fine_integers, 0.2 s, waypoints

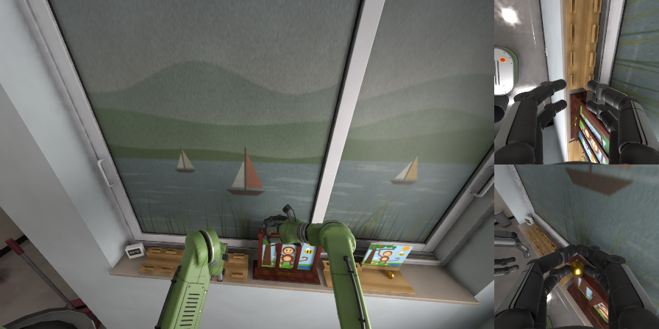R 577 79 1208, 41 77 -50, 88 -47 0, 0, tips 19 -6 146, 18 6 146, -18 18 146, -18 -17 146. L 451 229 1109, 41 9 -91, 89 19 42, 31, tips 19 24 147, 18 -24 147, -18 -24 146, -18 24 147. Base. Camera 120 26 1701, 86 25 -45, 28 -96 0
57691,7891,120824,-20137,-12028,-11634,0,1862,-650,14553,1842,649,14571,-1842,1788,14621,-1842,-1678,14627,45131,22897,110949,17826,21950,4826,3143,1867,2352,14668,1842,-2391,14683,-1842,-2350,14637,-1842,2370,14670,0,0,0

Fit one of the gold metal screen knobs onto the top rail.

58410,9369,120684,-20131,-12020,-11631,0,1863,-412,14445,1842,237,14465,-1842,1419,14522,-1842,-1304,14495,45142,22935,110937,17826,21950,4822,3199,1870,2310,14673,1842,-2389,14689,-1842,-2360,14632,-1842,2361,14676,-6,1,-1
